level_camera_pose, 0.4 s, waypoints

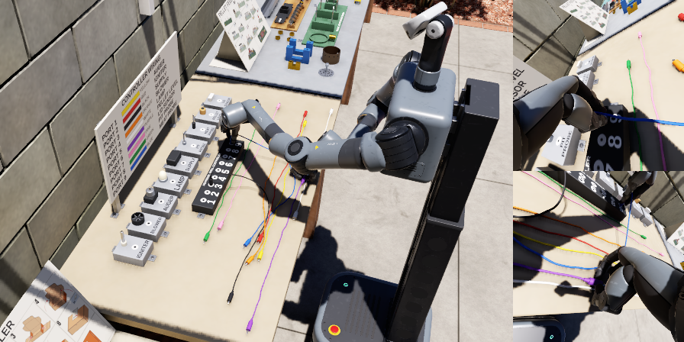R 213 1353 1484, 13 99 -5, -74 13 66, 0, tips 16 34 107, 25 56 109, 6 44 65, -13 42 58. L -53 1299 1647, 1 100 5, 24 5 -97, 4, tips 17 -33 124, 24 -51 125, 6 -56 126, -14 -43 56. Base. Camera 1361, 2 66 75, 100 -3 0
R553838621513599495426513566000t500500500i500500500m500500500r500500500 L487825662501600505524505403004t500500500i500500500m500500500r500500500 B500500500

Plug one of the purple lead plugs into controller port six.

R556828630512599493425514564000t503511496i499489494m500501498r500501499 L487822662501600505525505403021t500509500i501483501m500489499r500501504
